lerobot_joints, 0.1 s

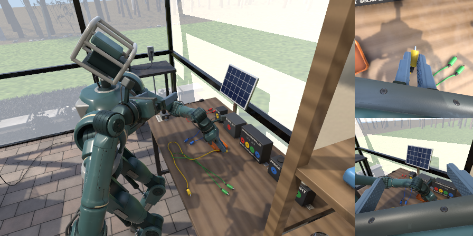R joints 15 68 49 139 -54 60 -5, 273 -206 1283, 52 85 -7, 84 -50 18, 110. L joints 54 11 -60 98 -152 86 57, 534 -31 902, 56 -22 -80, -18 -97 14, 13. Torso joints 363. Base. Camera 355 -821 1575, -4 85 -52, 100 1 -6
{"right_j1.pos": 15.2, "right_j2.pos": 67.8, "right_j3.pos": 48.6, "right_j4.pos": 139.4, "right_j5.pos": -54.1, "right_j6.pos": 60.1, "right_j7.pos": -4.9, "right_grip.pos": 100, "left_j1.pos": 53.7, "left_j2.pos": 11.2, "left_j3.pos": -59.7, "left_j4.pos": 97.7, "left_j5.pos": -151.8, "left_j6.pos": 86.4, "left_j7.pos": 57.3, "left_grip.pos": 12, "t1.pos": 363.1, "forward.pos": 0.0, "left.pos": 0.0, "turn_left.pos": 0.0}

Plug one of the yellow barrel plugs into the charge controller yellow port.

{"right_j1.pos": 15.2, "right_j2.pos": 67.8, "right_j3.pos": 48.6, "right_j4.pos": 139.4, "right_j5.pos": -54.1, "right_j6.pos": 60.1, "right_j7.pos": -4.9, "right_grip.pos": 100, "left_j1.pos": 55.1, "left_j2.pos": 13.8, "left_j3.pos": -61.3, "left_j4.pos": 94.8, "left_j5.pos": -153.2, "left_j6.pos": 84.5, "left_j7.pos": 65.2, "left_grip.pos": 0, "t1.pos": 363.1, "forward.pos": -0.1, "left.pos": 0.0, "turn_left.pos": 0.0}
